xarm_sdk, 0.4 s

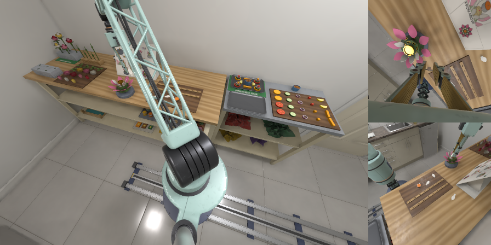R 693 -585 205, -17 17 -97, -63 -78 -2, 25. Base. Camera 2 141 745, 18 -55 -81, -95 -31 0
arm.set_servo_cartesian([692.8, -585.5, 205.4, -178.8, 13.9, -38.7])
arm.set_gripper_position(120)
base.move(0.0, 0.0, 0.0)

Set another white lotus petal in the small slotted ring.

arm.set_servo_cartesian([801.7, -547.5, 188.3, -179.5, 11.9, -22.9])
arm.set_gripper_position(2)
base.move(0.1, 0.0, 0.0)
